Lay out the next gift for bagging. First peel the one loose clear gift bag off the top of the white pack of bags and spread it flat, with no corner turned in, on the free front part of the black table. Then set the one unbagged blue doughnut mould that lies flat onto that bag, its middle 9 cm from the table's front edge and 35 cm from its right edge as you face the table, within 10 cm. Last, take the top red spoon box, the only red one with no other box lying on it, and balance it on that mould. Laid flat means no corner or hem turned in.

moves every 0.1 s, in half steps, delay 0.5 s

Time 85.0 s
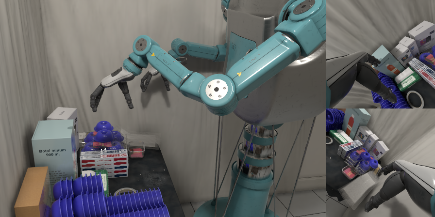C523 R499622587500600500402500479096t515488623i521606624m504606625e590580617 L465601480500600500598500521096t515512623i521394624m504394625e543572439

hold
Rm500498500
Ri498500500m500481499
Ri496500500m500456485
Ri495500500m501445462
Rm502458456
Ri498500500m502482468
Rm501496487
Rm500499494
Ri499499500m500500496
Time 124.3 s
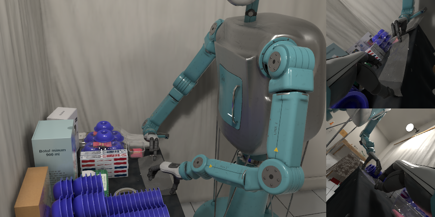C523 R500685536504566425503424435000t515540625i519553626m506545563e533615592 L510684489471594517581534452080t516500624i521406626m504405625e586619417

L503458508e492490485
L501474508e493494493
hold
hold
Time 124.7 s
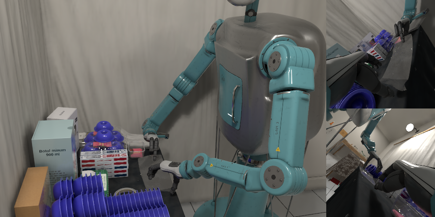C523 R500685536504566425503424435000t515540625i519553626m506545563e533615592 L510677486470594517581534452080t515501625i521406626m504405625e585616412

L500500500
L498500500500498500500
L487500504500492500500
L475502509500484500500
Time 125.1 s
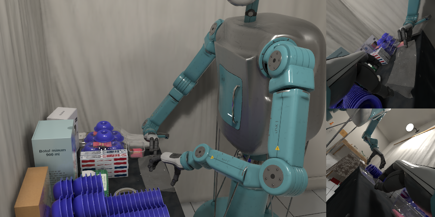C523 R500685536504566425503424435000t515540625i519553626m506545563e533615592 L510672487471594517581534452080t515501625i521406626m504405625e584615410

L464506512500476502500
L458508515500470502500
L454506516500466500500
L452508516500466500500
L456516517500470500500e483520570
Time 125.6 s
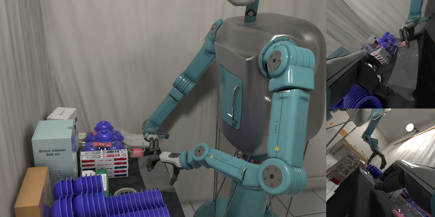C523 R500685536504566425503424435000t515540625i519553626m506545563e533615592 L507672488470594515584534457080t515501625i521406626m504405625e584617413

L459524519500476500500
L469530520500486500500
L482538518498494500500
L493534511
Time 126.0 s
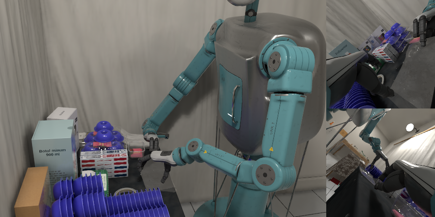C523 R500685536504566425503424435000t515540625i519553626m506545563e533615592 L497674491467594508591534478080t515501625i521406626m504405625e583623428

L498526504
L496514498
L490504497
L485502492
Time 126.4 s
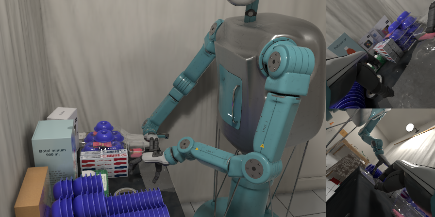C523 R500685536504566425503425434000t515540625i519553626m506545563e533615592 L491680495466594503594534489080t515501625i521406626m504405625e580625440

L483502488
L485502478500500502500
L490502468t499499499
L495502463
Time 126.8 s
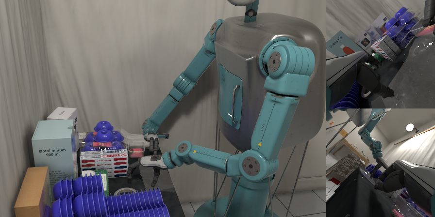C523 R500685536504566425503424435000t515540625i519553626m506545563e533615592 L490683495466594503594534489080t515501625i521406626m504405625e579625442

L497502463t497500499
L496502465
L498500466t498501500e500494472
L498500469e499494474
